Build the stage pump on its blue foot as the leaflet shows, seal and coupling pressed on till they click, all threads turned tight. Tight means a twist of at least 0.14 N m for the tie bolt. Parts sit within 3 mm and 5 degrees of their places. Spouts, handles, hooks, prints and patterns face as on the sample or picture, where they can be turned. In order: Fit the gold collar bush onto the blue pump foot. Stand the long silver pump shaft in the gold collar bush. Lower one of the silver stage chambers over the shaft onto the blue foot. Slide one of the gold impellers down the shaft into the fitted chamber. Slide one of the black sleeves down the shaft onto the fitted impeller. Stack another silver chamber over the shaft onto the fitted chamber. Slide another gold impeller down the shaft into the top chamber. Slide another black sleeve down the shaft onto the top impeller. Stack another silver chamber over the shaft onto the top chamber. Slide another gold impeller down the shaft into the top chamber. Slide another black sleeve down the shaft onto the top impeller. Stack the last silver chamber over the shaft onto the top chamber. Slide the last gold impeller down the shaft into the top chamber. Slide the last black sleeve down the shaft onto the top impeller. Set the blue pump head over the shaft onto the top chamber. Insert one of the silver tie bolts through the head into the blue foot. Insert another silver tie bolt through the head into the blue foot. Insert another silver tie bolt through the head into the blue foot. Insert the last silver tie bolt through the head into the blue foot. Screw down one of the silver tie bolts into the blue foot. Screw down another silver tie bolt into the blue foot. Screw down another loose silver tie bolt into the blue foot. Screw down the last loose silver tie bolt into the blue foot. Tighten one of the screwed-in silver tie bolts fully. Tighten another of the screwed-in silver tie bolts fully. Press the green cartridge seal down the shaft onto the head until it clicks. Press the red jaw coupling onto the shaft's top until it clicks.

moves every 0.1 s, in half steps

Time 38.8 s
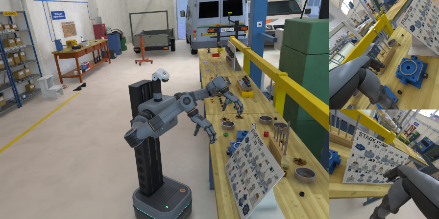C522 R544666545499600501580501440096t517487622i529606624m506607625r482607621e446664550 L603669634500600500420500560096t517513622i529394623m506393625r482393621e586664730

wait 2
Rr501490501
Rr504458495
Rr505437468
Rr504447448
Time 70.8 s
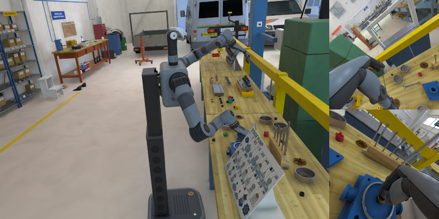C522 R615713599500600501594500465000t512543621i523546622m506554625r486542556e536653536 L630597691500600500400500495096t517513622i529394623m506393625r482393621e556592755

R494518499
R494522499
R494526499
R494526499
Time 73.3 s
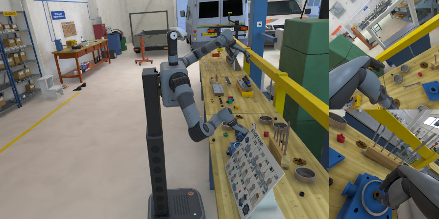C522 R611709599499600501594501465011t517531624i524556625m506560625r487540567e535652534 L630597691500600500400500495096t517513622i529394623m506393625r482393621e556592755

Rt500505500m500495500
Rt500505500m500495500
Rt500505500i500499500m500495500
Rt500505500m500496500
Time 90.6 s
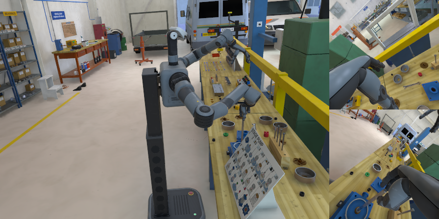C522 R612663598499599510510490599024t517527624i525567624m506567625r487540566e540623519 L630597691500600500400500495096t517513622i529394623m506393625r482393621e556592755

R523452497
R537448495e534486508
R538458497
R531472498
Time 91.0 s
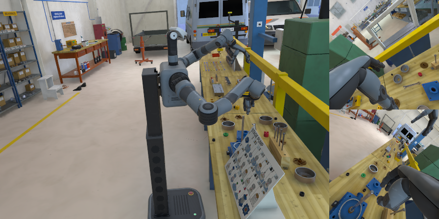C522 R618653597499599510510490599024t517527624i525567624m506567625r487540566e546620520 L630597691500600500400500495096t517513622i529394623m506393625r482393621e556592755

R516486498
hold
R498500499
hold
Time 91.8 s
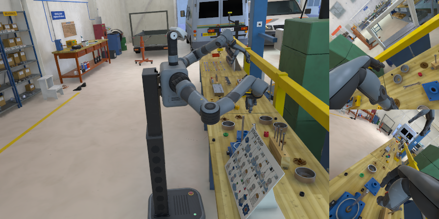C522 R620652597499599510510490599024t517527624i525567624m506567625r487540566e548620521 L630597691500600500400500495096t517516621i529392623m506391623r482392621e556592755

Lt500520487i502481487m500484489r498481487
Li502486487m500484487
Lt500508493m500489491r499491492
Lm500493494r499493494
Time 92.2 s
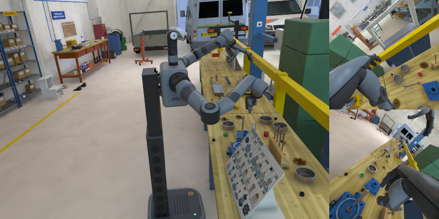C522 R620652597499599510510490599024t517527624i525567624m506567625r487540566e548620521 L630597691500600500400500495096t517535608i532371608m506372610r480374608e556592755

Lt500502498
L500502500t500498501i500503503m500503503r500503503
R494502493501502503500 L497510501500502500500t500494506i499509508m500510508r501511509
R486504483500506504500 L497524503497506501500t500489509i499512510m500512510r501512509
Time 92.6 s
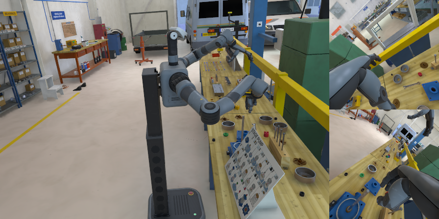C522 R620652597498599510511490599024t517527624i525567624m506567625r487540566e547620521 L630598691500600500400500496096t517535608i531373609m506372611r480375609e556592755

R474508465500510509500 L495548507495512502500t500489508i499507505m500505504r501506504
R462510448501514512500 L494570508492516503500t500494504i499506504m500505504r500503502
R450514434502520516500 L493588512489520504500m500503502
R444518428503522519500 L492598514489522506500
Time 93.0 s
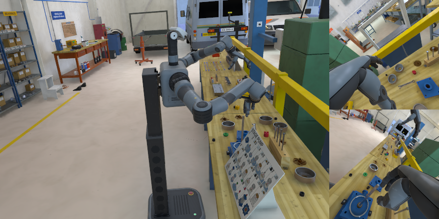C522 R612654586491599512522490597024t517527624i525567624m506567625r487540566e535615516 L629612693498600495400498507096t517525616i530382616m506381618r481382614e548598760

R442520422502524520500 L492604514489524506500
R444518423502524520500 L493606512488524503500t500499500
R444518423502522520500 L493606512488524503500t500501500i500502501m500501500e456520516
R444520423502522520500 L493606512489524504500t500495503i500505502m500503501
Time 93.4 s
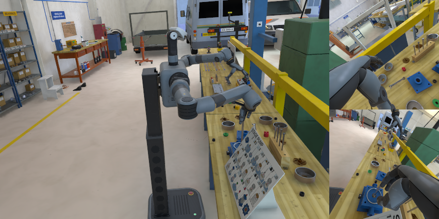C522 R599658570480596517540493591024t517527624i525567624m506567625r487540566e518608512 L627635695492599487403496526096t517524616i530383617m506382618r481383615e538604764

R442520422502522520500 L494604513489522506500t500499500i500500501m500501500
R442520422502522520500e432512505 L493606510489524506500i500498499m500499500
R449518427503522519500 L493606512489524504500
R457516440502518516500 L493606512489524504500i500499499m500499500
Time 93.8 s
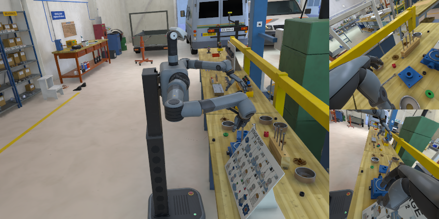C522 R587662554470593523556497583024t517527624i525567624m506567625r487540566e503611513 L625658698486597481410495543096t517523617i530384617m506383618r481383615e534611765

R469512456501512512500 L494604513489524504500
R482506472500508509500 L494606513489524506500
R492504488 L493606512489522506500
L493606510489524504500
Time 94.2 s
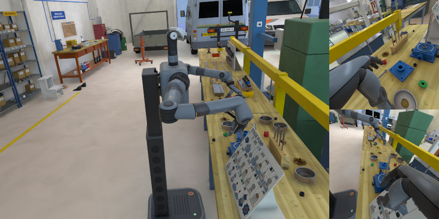C522 R582663548466590526561500579024t517527624i525567624m506567625r487540566e498612514 L623680700478594476419496559096t517523617i530383617m506382618r481383615e534622762

L493606510489524504500
L493602510489524504500
L493594510492522503500
L494580508492518503500
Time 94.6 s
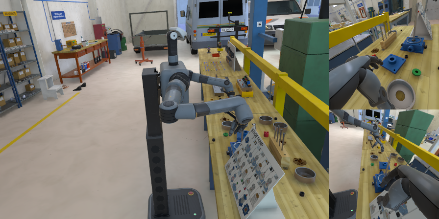C522 R582663548466590526561501579024t517527624i525567624m506567625r487540566e498612514 L622702702470592473431499572096t517523617i530383617m506382618r481383615e538635756

L495556507495514502500
L498534504497508501500
R498498499 L499514502
hold
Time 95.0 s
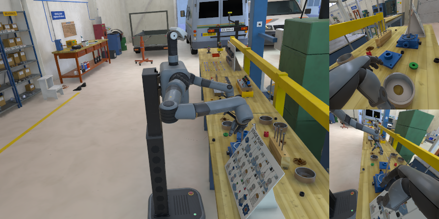C522 R582663548466590526561501579024t517527624i525567624m506567625r487540566e498612514 L621711703467590472436500577096t517523617i530383617m506382618r481383615e541640752

hold
L500500500
hold
L497504497
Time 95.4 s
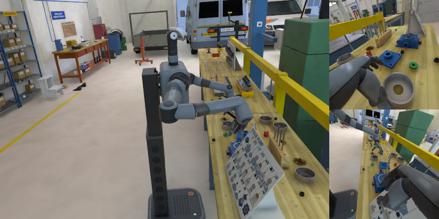C522 R582663548466590526561501579024t517527624i525567624m506567625r487540566e498612514 L621711703467590473436500577096t517523617i530383617m506382618r481383615e541640752

L491508492500502500500
L480518485
L475524478e488502503
L471528476
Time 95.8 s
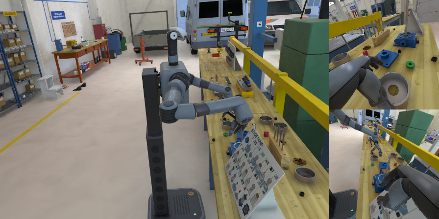C522 R582663548466590526561501579024t517527624i525567624m506567625r487540566e498612514 L617715699467590473436500577096t517523617i530383617m506382618r481383615e539641752

L472530479
L479530482
L488528488
L493526495502500501500
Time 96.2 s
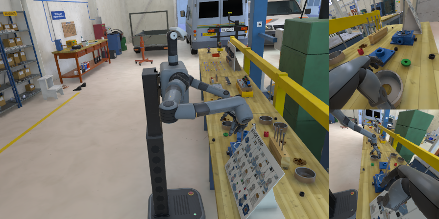C522 R582663548466590526561501579024t517527624i525567624m506567625r487540566e498612514 L613722696467590473436500577096t517523617i530383617m506382618r481383615e537643751

L498524499t500497501i500503502m500503502r500503502
L502518501501500498500t500495502i499505503m500505503r501505503
L500512500m500505503r501505503
Lt500496502i499505503m500505503r501505503
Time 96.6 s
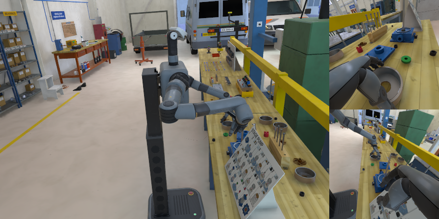C522 R582663548466590526561501579024t517527624i525567624m506567625r487540566e498612514 L613725696467591474436499577096t517519618i530388620m506387621r481387618e538645750

L500500500i500504503m500505503r500505503
Lt500497502i500504503m500505503r500505503
Lt500497502i499506503m500505502r501505502
Lt500497502i499507503m500506501r501505501
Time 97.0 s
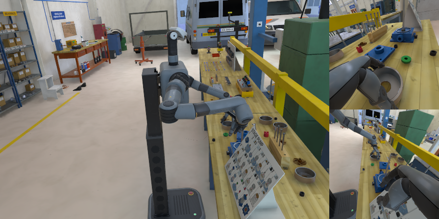C522 R582663548466590526561501579024t517527624i525567624m506567625r487540566e498612514 L613725696467591474436499577096t517516620i529392623m506393625r482393621e538645750

Lt500496502i500502501m500505500r500505500
Lt500495502m500505500r500505500
Lt500497501i500501500m500499500r500504500
L500498500t500489503i500507502m500502500
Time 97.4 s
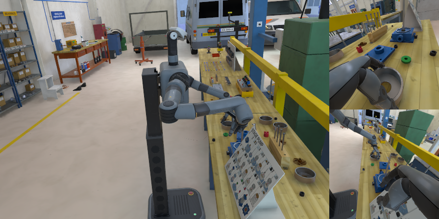C522 R582663548466590526561501579024t517527624i525567624m506567625r487540566e498612514 L613725696467591474436499577096t517515621i529393623m506395624r483399621e538645750

L500492500t500479505i499513504m500506501
L500484500t500472505i499516504m500511501
L500472500i499516504
L500458500t501471505i498520505m500515501r500504500
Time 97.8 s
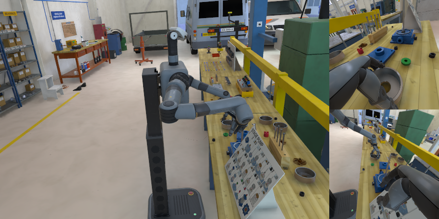C522 R582663548466590526561501579024t517527624i525567624m506567625r487540566e498612514 L613721696467591474436499577096t516511622i529395624m506395625r483400621e537643751

L500456500t502471505
L500466500r500504501
L500480500
L500490500
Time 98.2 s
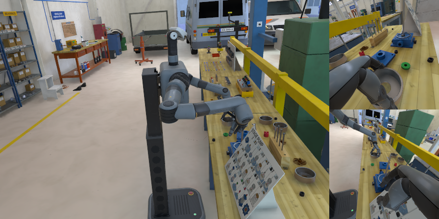C522 R582663548466590526561501579024t517527624i525567624m506567625r487540566e498612514 L613715696467591474436499577096t515514621i529396624m506397625r483402622e536640754

Lt504468506i499517504m500512500r500501500
hold
hold
L501490494
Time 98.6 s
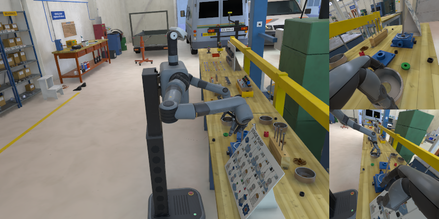C522 R582663548466590526561501579024t517527624i525567624m506567625r487540566e498612514 L613715696467591474436499577096t517514621i529396624m506397625r483402621e536640754

L501478487
L500456476
L499438462
L499422452e507470514
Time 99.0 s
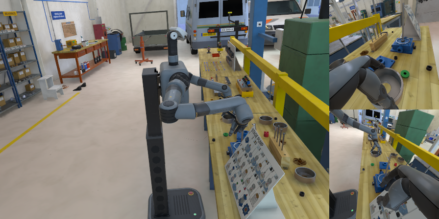C522 R582663548466590526561501579024t517527624i525567624m506567625r487540566e498612514 L613704690467591474436499577096t517514621i529396624m506397625r483402621e536638755

L499414447e512470512
L500412445e514472508
L500412445
L498410445
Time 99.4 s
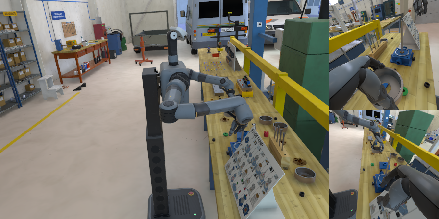C522 R582663548466590526561501579024t517527624i525567624m506567625r487540566e498612514 L613686678467591474436499577096t517514621i529396624m506397625r483402621e539631757

L498410445
L500410445
L500410445
L499412443
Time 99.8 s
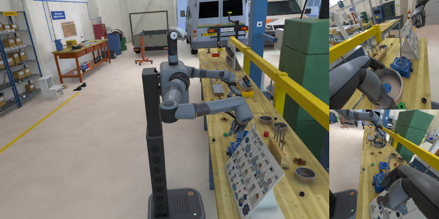C522 R582663548466590526561501579024t517527624i525567624m506567625r487540566e498612514 L613666666467591474436499577096t517514621i529396624m506397625r483402621e545627756

L500418441
L499432432
L499446423
L498464410
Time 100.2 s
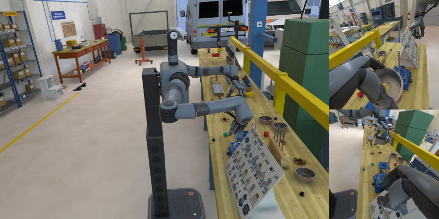C522 R582663548466590526561501579024t517527624i525567624m506567625r487540566e498612514 L612653650467591474436499577096t517514621i529396624m506397625r483402621e555626751

L499480403e557506451
L499488397e558506442
L499490397
L499490397
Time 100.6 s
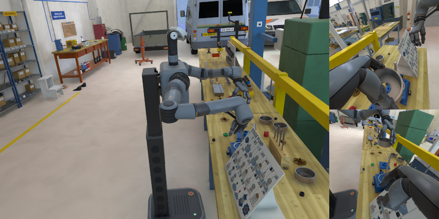C522 R582663548466590526561501579024t517527624i525567624m506567625r487540566e498612514 L612650628467591474436499577096t517514621i529396624m506397625r483402621e567627738

L497490396
L497492396
L499494402
L499500417
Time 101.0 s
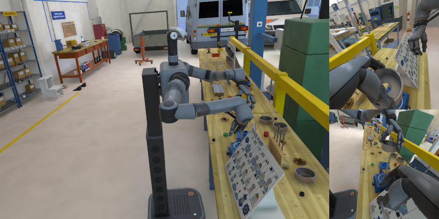C522 R582663548466590526561501579024t517527624i525567624m506567625r487540566e498612514 L612649607467591474437499577096t517514621i529396624m506397625r483402621e577628721

L500508435t503469506i499516504r499502500
R499500502 L500512461
L499510482
L500506496
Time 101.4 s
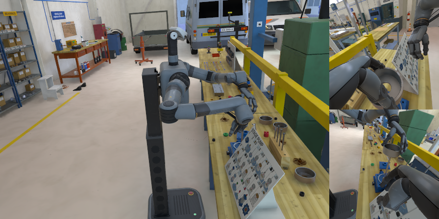C522 R582663548466590526561501579024t517527624i525567624m506567625r487540566e498612514 L612652599467591474436499577096t518514621i529396624m506397625r483403621e580628713

hold
hold
hold
L502504501t501469505i499516503r499502500
L502512501497500501500
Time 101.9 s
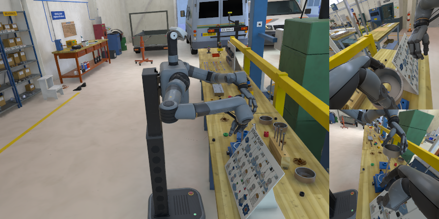C522 R582663548466590526561501579024t517527624i525567624m506567625r487540566e498612514 L612652599467591473436500577096t518514621i529396624m506397625r483403621e580629713

L503524499
L503536499t501469505i500516504r499502500
L502552501
L499566502i500515503r499503500
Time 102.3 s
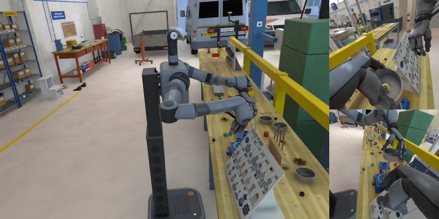C522 R582663548466590526561501579024t517527624i525567624m506567625r487540566e498612514 L613660598467590473436500577096t517514621i529397624m506398625r483403621e578633713

L499576502i500515503r499503501
L499580502e485528500
L500582500i500515503r499503501e486526498
L498582499i500515503r499502500e483528495
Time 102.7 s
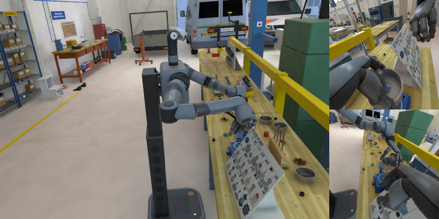C522 R582663548466590526561501579024t517527624i525567624m506567625r487540566e498612514 L613677599467590472436500577096t517514621i529396624m506398625r483403621e575639712

L499584502i500515503r499501500e482530492
L499582502i500515503r499501500e482528490
L500582500i500515503r499502500e483526488
L500580500i500515503r499502500e485524485
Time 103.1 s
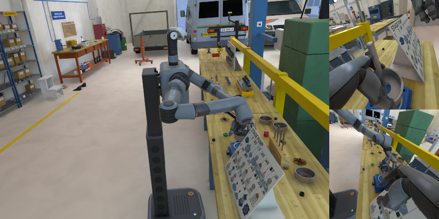C522 R582663548466590526561501579024t517527624i525567624m506567625r487540566e498612514 L613696599466590473436500577096t517514621i529396624m506398625r483403621e571645710

L500570500i500515503r499502500
L499558502t503469505i500515503r499502500
L499540502i500515503r499503500
L499526502i500515503r499503501
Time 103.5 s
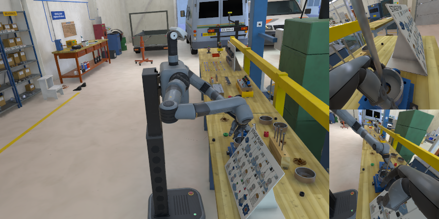C522 R582663548466590526561501579024t517527624i525567624m506567625r487540566e498612514 L613709599467590473436500577096t517514621i529396624m506398625r483403621e569649707

L500514500i500515503r499503501
L499508502i500515503r499503501
L499508502t501468505i500515503r499501500
Lt500469505i500515503r498501500
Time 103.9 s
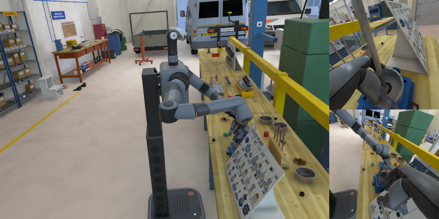C522 R582663548466590526561501579024t517527624i525567624m506567625r487540566e498612514 L613710599467590472436501577096t518514621i529396624m506398625r483404622e568649706

Li500515503r498501500
Li500515503r498501500
Li500515503r498501500
L502506501i500515503r498501500
L503506499i500515503r498501500
L502506501i500515503r498501500
L503506503i500514503r498501500
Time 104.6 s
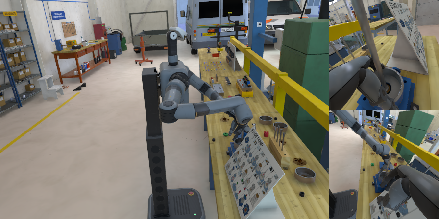C522 R582663548466590526561501579024t517527624i525567624m506567625r487540566e498612514 L613710599467590472436501577096t518514621i529396624m506398625r483403621e568649706

L502506505i500515503r498502500
L499506506i500515503r498502500
L498506505i500515503r498502500
L497506503i500515503r498502500
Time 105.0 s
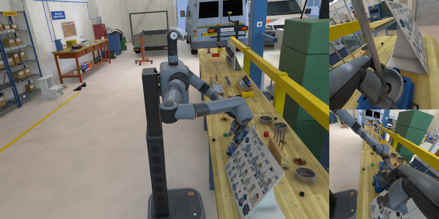C522 R582663547466590526561500579024t517527624i525567624m506567625r487540566e498612514 L613710599467590472436501577096t518514621i529396624m506398625r483404621e568649707

L496506500i501515503r498502500
Li501515503r498502500
L498506499i501514503r498502500
L499506497i501514503r498502500
